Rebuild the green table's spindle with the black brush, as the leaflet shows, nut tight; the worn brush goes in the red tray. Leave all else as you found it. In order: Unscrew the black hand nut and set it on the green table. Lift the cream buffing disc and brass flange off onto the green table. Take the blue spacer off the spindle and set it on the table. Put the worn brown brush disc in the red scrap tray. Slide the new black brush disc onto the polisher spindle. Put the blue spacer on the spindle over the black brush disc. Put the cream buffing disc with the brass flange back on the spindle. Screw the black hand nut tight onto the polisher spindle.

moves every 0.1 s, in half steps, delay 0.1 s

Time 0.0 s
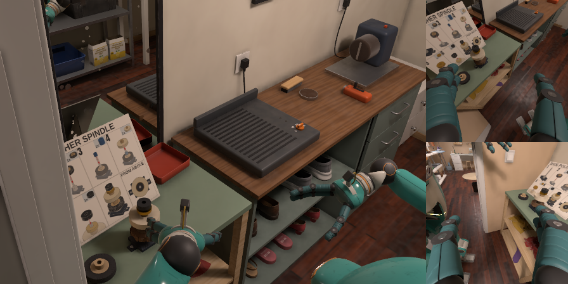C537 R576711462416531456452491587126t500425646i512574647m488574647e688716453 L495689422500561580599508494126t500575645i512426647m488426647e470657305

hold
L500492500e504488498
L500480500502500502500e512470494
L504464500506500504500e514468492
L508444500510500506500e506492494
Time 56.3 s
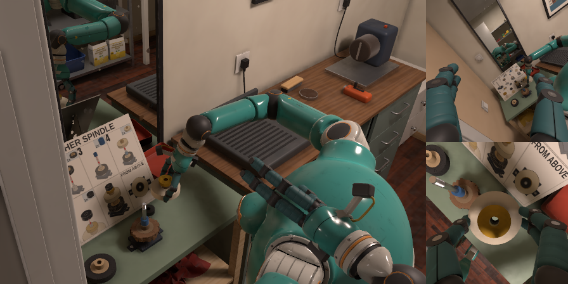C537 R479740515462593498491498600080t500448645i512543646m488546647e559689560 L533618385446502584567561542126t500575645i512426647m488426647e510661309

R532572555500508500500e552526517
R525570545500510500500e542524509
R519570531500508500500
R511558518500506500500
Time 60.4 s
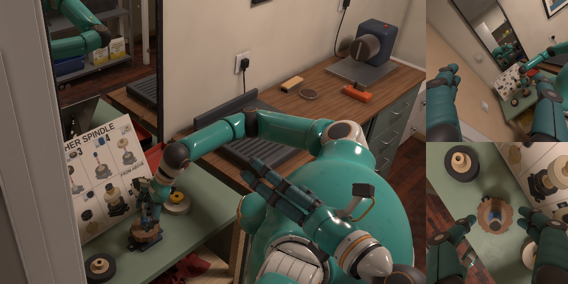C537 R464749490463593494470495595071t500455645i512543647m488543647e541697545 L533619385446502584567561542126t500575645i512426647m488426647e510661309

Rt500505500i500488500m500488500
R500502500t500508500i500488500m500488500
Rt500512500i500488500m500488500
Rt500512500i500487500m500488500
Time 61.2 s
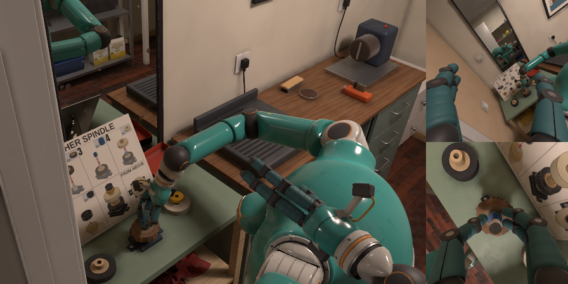C537 R464750490463593494470495595021t500477646i512515647m488515647e541698544 L533618385446502584567561542126t500575645i512426647m488426647e510661309

Rt500502499i500497499m500498499
Rt500503498i500495498m500495498
Rt500506496i500493497m500492497
Rm500494498
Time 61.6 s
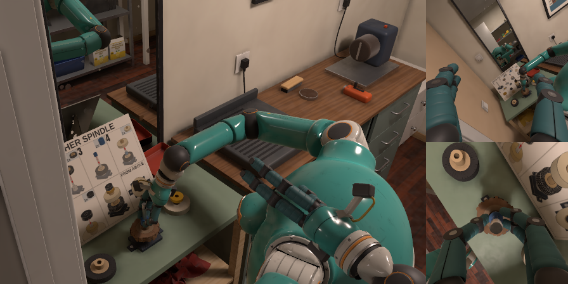C537 R464750490463593494470495595016t500479646i512512646m488513646e541698544 L533619385446502584567561542126t500575645i512426647m488426647e510661309

Rt500509497m500494498
hold
hold
R500494500
R500486500
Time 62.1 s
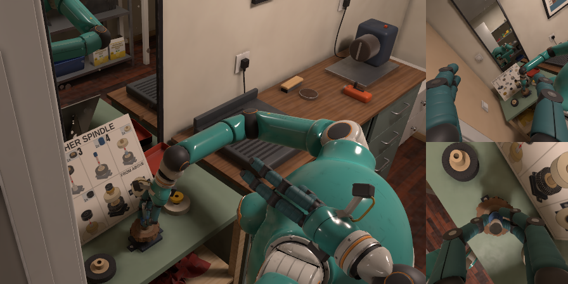C537 R464750490463593494470495595015t500480645i512511646m488512646e541698544 L533619385446502584567561542126t500575645i512426647m488426647e510661309

R500470502
R502456502
R500444500e494464506
R500438500
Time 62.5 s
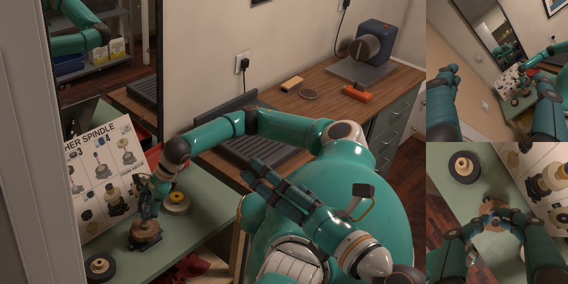C537 R464742490463592494470495595015t500480645i512511646m488512646e540695545 L533618385446502584567561542126t500575645i512426647m488426647e510661309

R500434500
R502442500
R500456500
R500472500
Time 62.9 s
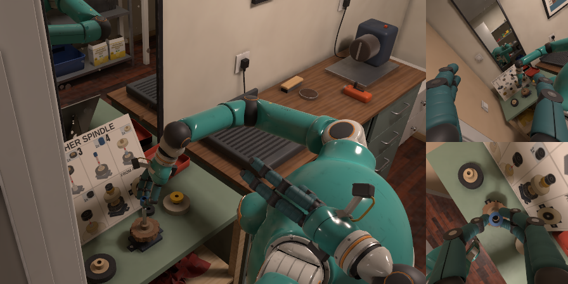C537 R464729490462592494471495595015t500480645i512511646m488512646e539687546 L533619385446502584567561542126t500575645i512426647m488426647e510661309

R500486500
hold
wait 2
R508500502
R520500503
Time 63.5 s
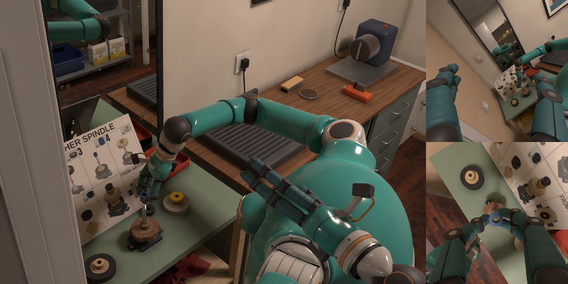C537 R464726490463593494471495595015t500480645i512511646m488512646e538685546 L533619385446502584567561542126t500575645i512426647m488426647e510661309

R534510505500500498500
R542526507
R546548509502500498500
R548566509502502496500e533530521
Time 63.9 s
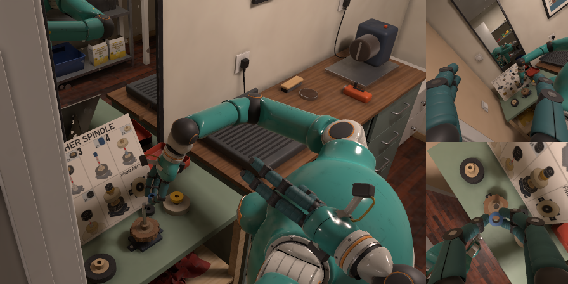C537 R471729491463593494471495595015t500480645i512511646m488512646e542687549 L533618385446502584567561542126t500575645i512426647m488426647e510661309

R548582509e537538519
R544590509500500496500e538546515
R540594507500500496500e536548509
R536588505e532546505
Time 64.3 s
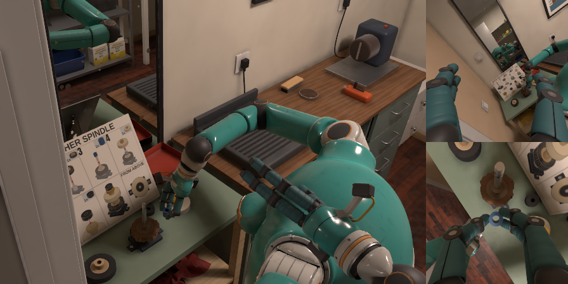C537 R482746493466594495471495596015t500480645i512511646m488512646e550696553 L533618385446502584567561542126t500575645i512426647m488426647e510661309

R530580505500502498500e528540501
R520566503
R508546502502500498500
R504532500
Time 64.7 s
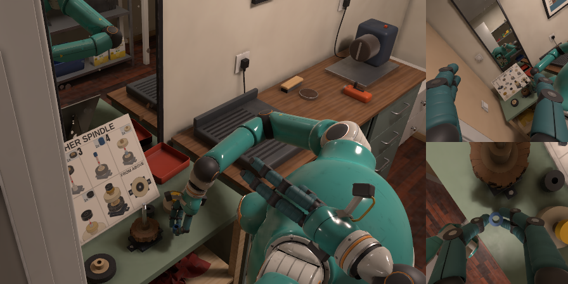C537 R488763494467594495472495596015t500480645i512511646m488512646e556704553 L533618385446502584567561542126t500575645i512426647m488426647e510661309

R500516500500500500500m500493498
R500510500
hold
R500504500
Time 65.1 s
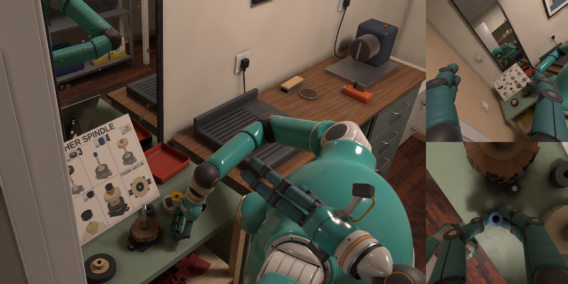C537 R488768494467594495472495596014t500480645i512511646m488512646e557707552 L533618385446502584567561542126t500575645i512426647m488426647e510661309

hold
hold
Rt500506498i500497499m500495498
R500502500t500502500i500499500m500498500
Rt500499500i500501500m500501500
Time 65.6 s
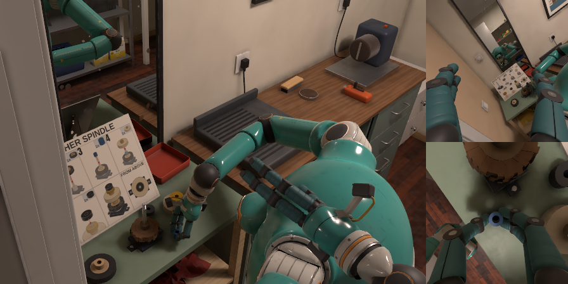C537 R488768494468595496472495596015t500480645i512511646m488512646e556707552 L533619385446502584567561542126t500575645i512426647m488426647e510661309

Rt500498500i500502500m500502500
Rt500497499i500504500m500504500
Rt500496500i500505500m500505501
R500494500t500488500i500516500m500519501
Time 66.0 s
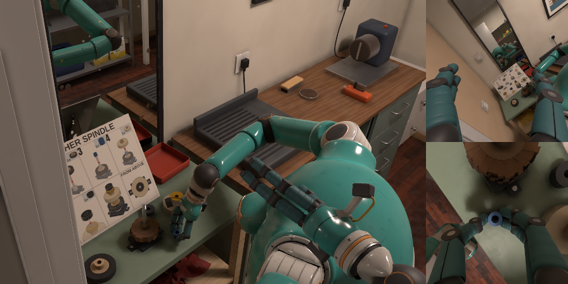C537 R488768494468595495472495596020t500477645i512514646m488513645e556707552 L533619385446502584567561542126t500575645i512426647m488426647e510661309

R498484500498502502500t500481500i500523500m500531500
R486468498498504504500t500475500i500529500m500534499
R474454497498504504500t500473500i500530500m500529500
R456442491496504504500t500477500i500528500m500524500
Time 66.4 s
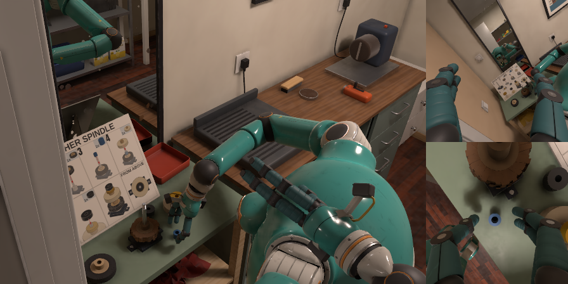C537 R486763494466594495474495596069t500455646i512538647m488543646e556706553 L533618385446502584567561542126t500575645i512426647m488426647e510661309

R444440490496504502500t500485500
R436446490498504504500t500494500e453468481
R436456488498504504500t500498500
R444474490496504504500
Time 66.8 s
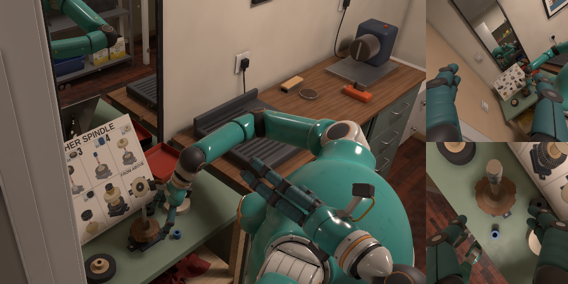C537 R474751492463593494477497597107t500437646i512561647m488562646e548700550 L533619385446502584567561542126t500575645i512426647m488426647e510661309

R454490491496504504500
R470504495498504504500
R482508499498504504500
hold
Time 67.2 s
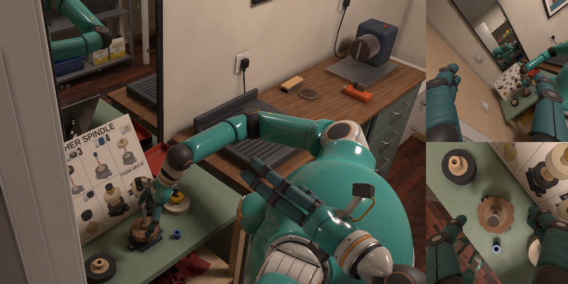C537 R465749490461592493480498598108t500437646i512561647m488562646e542699545 L533618385446502584567561542126t500575645i512426647m488426647e510661309

R498504500
hold
hold
R500510500t500505500i500496500m500495500
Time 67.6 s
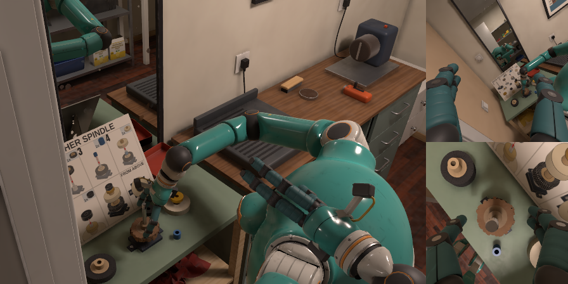C537 R464750490460591493480499598108t500437646i512561647m488562646e542699545 L533618385446502584567561542126t500575645i512426647m488426647e510661309

R502524500502498500500i500495500m500494500
R502536500m500494500
R500540500t500503500i500495500m500494500
R500530500i500495500m500494500
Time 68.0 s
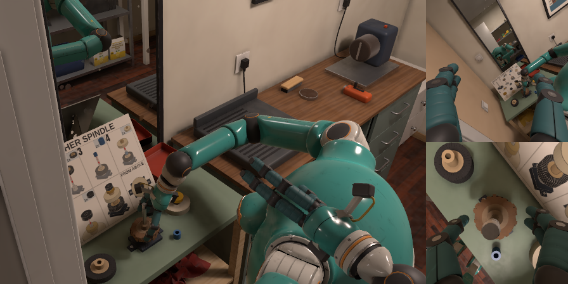C537 R465756490460592494479498598099t500441646i512557647m488556646e543702544 L533619385446502584567561542126t500575645i512426647m488426647e510661309

R500518498t500502500i500495500m500494500
Rt500503500i500495500m500494500
R500502500t500503500i500495500m500494500
Rt500504500i500495500m500494500
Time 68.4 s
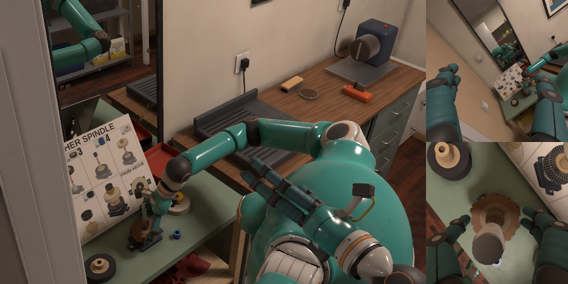C537 R465759490460592494479498598089t500444646i512551647m488549646e543704543 L533618385446502584567561542126t500575645i512426647m488426647e510661309

Rt500504500i500495500m500494500
Rt500499500i500495500m500499500
Rt500499500i500495500
Rt500504500i500498500m500497500
Rt500511500i500497500m500494500
Rt500515500i500494500m500491500
Rt500514500i500492500m500490500
Rt500514500i500490500m500488500
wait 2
R500494500
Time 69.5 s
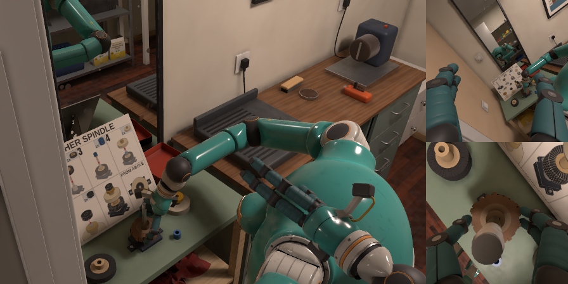C537 R465759490460592494479498598082t500447645i512546647m488546646e543704543 L533618385446502584567561542126t500575645i512426647m488426647e510661309

R500486500
R500468500
R502452500e496472510
R502440500e494464510
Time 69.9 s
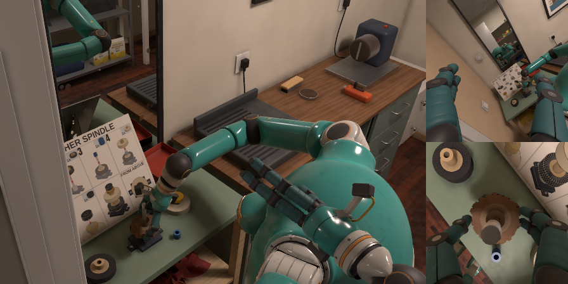C537 R465754490460591494480498598082t500447645i512546647m488546646e543703544 L533618385446502584567561542126t500575645i512426647m488426647e510661309

R500434500500498500500e492462508
R502430500e492462508
R502430500
R502432500
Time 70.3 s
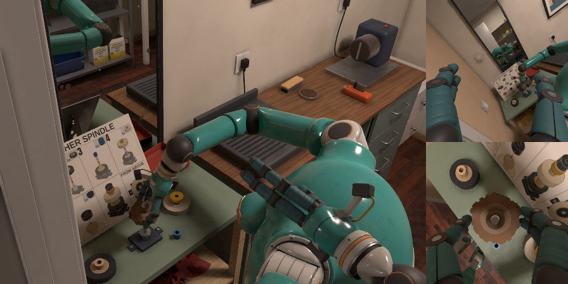C537 R465740490460591493479498598082t500447645i512546647m488546647e541695546 L533619385446502584567561542126t500575645i512426647m488426647e510661309

R502438502
R502452502
R500470500
R500486498
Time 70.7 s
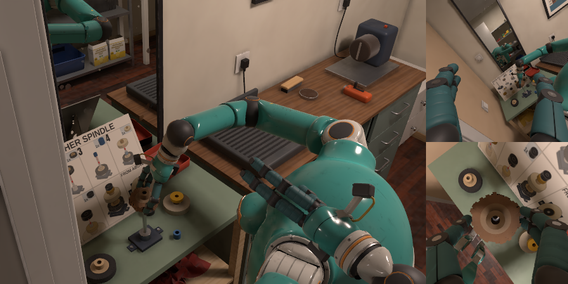C537 R465728490460591493479498598082t500447645i512546647m488546647e540688546 L533618385446502584567561542126t500575645i512426647m488426647e510661309

hold
hold
hold
R500498510
R501496524500502500500
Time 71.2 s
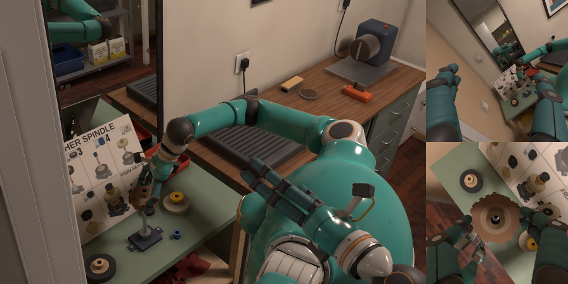C537 R465727490460591493479498598082t500447645i512546647m488546647e539687546 L533619385446502584567561542126t500575645i512426647m488426647e510661309

R503498544500504500500
R508502562500506500500
R514508580500508500500e547496541
R517512592500510500500e557496542
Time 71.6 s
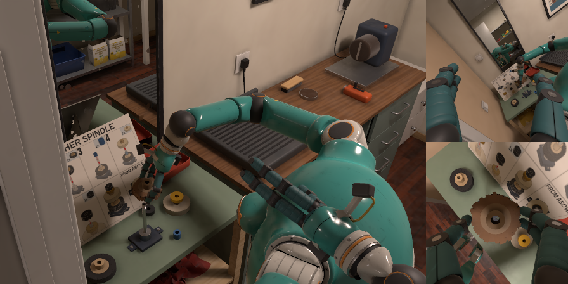C537 R466727501460591495482498598082t500447645i512546647m488546647e544687551 L533619385446502584567561542126t500575645i512426647m488426647e510661309

R519516600500512500500e561500540
R521516599500512500500e561502538
R523522601500512500500e561502534
R521520601500512500500
